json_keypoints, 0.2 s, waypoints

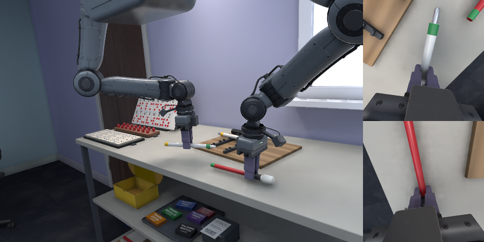R 186 -212 21, 0 8 -100, 100 0 0, 12. L 212 72 61, 0 0 -100, -93 -36 0, 14. Base. Camera -459 -585 358, 69 70 -21, 70 -71 -8
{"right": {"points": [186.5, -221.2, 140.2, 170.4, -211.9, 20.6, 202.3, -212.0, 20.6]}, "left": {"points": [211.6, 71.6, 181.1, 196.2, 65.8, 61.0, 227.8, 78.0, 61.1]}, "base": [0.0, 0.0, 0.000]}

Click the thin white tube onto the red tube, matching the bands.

{"right": {"points": [187.0, -221.4, 140.7, 176.8, -212.1, 21.0, 196.8, -212.2, 21.0]}, "left": {"points": [194.4, 77.4, 171.2, 184.4, 76.2, 51.2, 204.5, 78.3, 51.2]}, "base": [0.1, 0.0, 0.000]}
